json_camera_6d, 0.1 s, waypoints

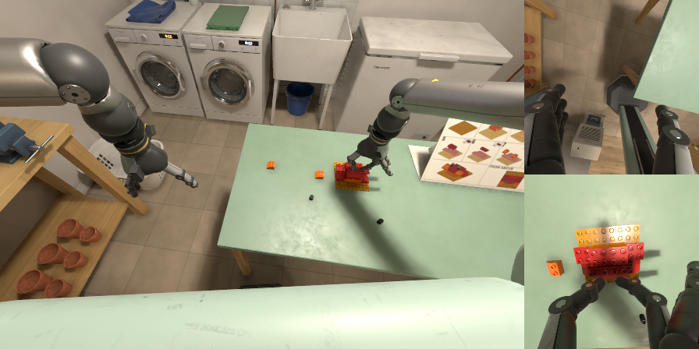R 361 -27 769, 0 55 83, 99 10 -7, 14, tips 0 -18 145, 23 102 130, 0 13 146, -23 101 131. L -258 26 547, 0 56 83, 100 -4 2, 126, tips 0 76 145, 23 -74 147, 0 -74 147, -23 -74 147. Base. Camera 1528, 0 -56 -83
{"right": {"position": [0.361, -0.027, 0.769], "rotation": [0.122, -0.826, 0.550, 0.992, 0.104, -0.065], "gripper": 0.014, "thumb": [0.000, -0.018, 0.145], "index": [0.023, 0.102, 0.130], "middle": [0.000, 0.013, 0.146], "ring": [-0.023, 0.101, 0.131]}, "left": {"position": [-0.258, 0.026, 0.547], "rotation": [-0.044, -0.828, 0.559, 0.999, -0.036, 0.024], "gripper": 0.126, "thumb": [0.000, 0.076, 0.145], "index": [0.023, -0.074, 0.147], "middle": [0.000, -0.074, 0.147], "ring": [-0.023, -0.074, 0.147]}, "base": [0.000, 0.000, 0.000]}

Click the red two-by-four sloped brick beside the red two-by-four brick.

{"right": {"position": [0.360, -0.026, 0.770], "rotation": [0.131, -0.825, 0.550, 0.991, 0.106, -0.077], "gripper": 0.004, "thumb": [0.000, -0.015, 0.143], "index": [0.023, 0.101, 0.130], "middle": [0.000, 0.009, 0.144], "ring": [-0.023, 0.102, 0.129]}, "left": {"position": [-0.258, 0.026, 0.547], "rotation": [-0.044, -0.828, 0.559, 0.999, -0.036, 0.024], "gripper": 0.126, "thumb": [0.000, 0.076, 0.145], "index": [0.023, -0.074, 0.147], "middle": [0.000, -0.074, 0.147], "ring": [-0.023, -0.074, 0.147]}, "base": [0.000, 0.000, 0.000]}
